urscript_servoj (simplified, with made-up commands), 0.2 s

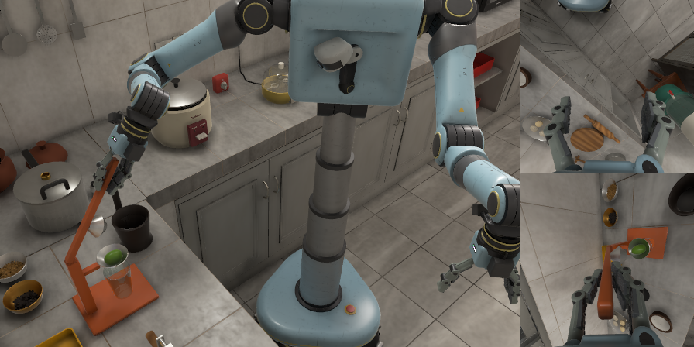R joints 6 60 117 28 -98 -27, 441 -552 386, 37 -50 -79, -56 56 -61, 16. L joints 53 0 62 0 -114 0, 613 241 334, 0 0 -100, 0 100 0, 104. Torso joints 640. Camera 1198 -109 1084, -76 -8 -64, -10 99 -1
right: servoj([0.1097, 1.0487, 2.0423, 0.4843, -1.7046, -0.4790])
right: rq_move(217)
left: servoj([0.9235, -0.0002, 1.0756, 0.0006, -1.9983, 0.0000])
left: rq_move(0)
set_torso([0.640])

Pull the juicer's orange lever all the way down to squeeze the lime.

right: servoj([-0.0793, 0.9976, 2.1688, 0.2191, -1.6307, -0.3665])
right: rq_move(236)
left: servoj([0.9233, -0.0024, 1.0769, -0.0026, -1.9982, 0.0002])
